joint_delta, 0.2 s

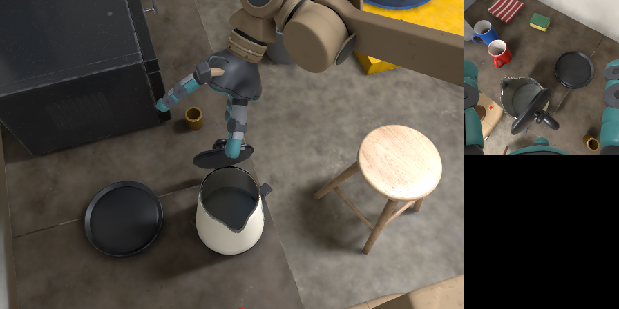R joints -28 41 113 45 96 26, 505 431 1238, -43 57 -70, 90 21 -39, 133, tips 0 -80 120, 70 40 120, -70 40 120. Torso joints 251. Camera 139 506 1890, 41 -13 -90, -29 -96 0

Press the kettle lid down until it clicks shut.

R498560497505523462500i500500500
